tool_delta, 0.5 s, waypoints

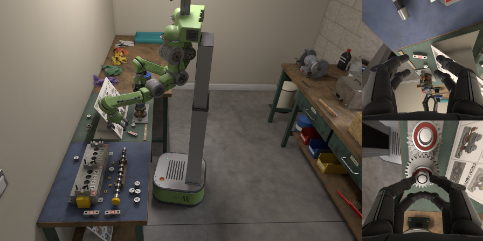R -262 1064 1814, 0 100 0, -99 0 -15, 23, tips 17 -19 146, 18 20 146, -18 5 141, -18 -5 141. L -337 1051 1379, 13 91 40, -95 0 32, 55, tips 19 36 146, 18 -36 146, -18 -35 146, -18 35 147. Base. Camera 2023, 3 58 81, 100 -5 0

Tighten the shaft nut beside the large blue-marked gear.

R500500500500500505495t500499500i500500500m500500500r500500500 L501500500500500500501t500500500i500500500m500501500r500499500 B500500500
